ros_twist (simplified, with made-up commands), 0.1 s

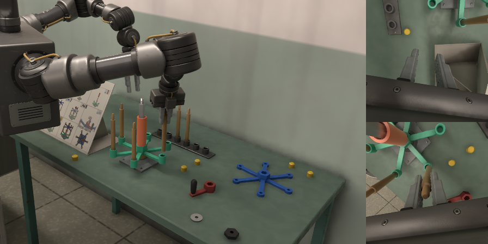R 481 -232 212, 5 20 -98, 98 -22 1, 15. L 511 65 230, 1 -21 -98, -100 -4 0, 29. Base. Camera -204 -1303 766, 53 75 -40, 83 -56 6

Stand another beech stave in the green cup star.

right_twist: {linear: {x: 0.000, y: 0.000, z: 0.000}, angular: {x: 0.00, y: 0.00, z: 0.00}}
right_gripper: {position: 0.000}
left_twist: {linear: {x: 0.000, y: 0.000, z: 0.000}, angular: {x: 0.00, y: 0.00, z: 0.00}}
left_gripper: {position: 0.029}
cmd_vel: {linear: {x: 0.000, y: 0.000}, angular: {z: 0.00}}
